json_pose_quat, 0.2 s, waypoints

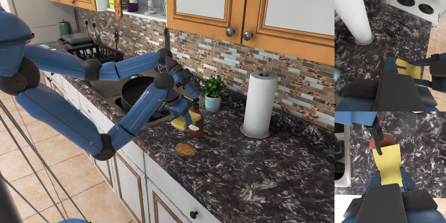R 616 -274 135, 45 8 -89, 16 -99 0, 55. L 714 -246 208, 22 -73 -65, -96 -28 0, 0. Camera 28 -995 682, 51 72 -48, 81 -59 -3
{"right": {"position": [0.616, -0.274, 0.135], "rotation": [0.020, -0.969, -0.079, -0.234], "gripper": 0.055}, "left": {"position": [0.714, -0.246, 0.208], "rotation": [0.251, 0.725, -0.545, 0.338], "gripper": 0.000}}

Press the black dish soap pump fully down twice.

{"right": {"position": [0.616, -0.274, 0.134], "rotation": [0.020, -0.969, -0.079, -0.235], "gripper": 0.054}, "left": {"position": [0.714, -0.246, 0.185], "rotation": [0.250, 0.727, -0.546, 0.334]}}
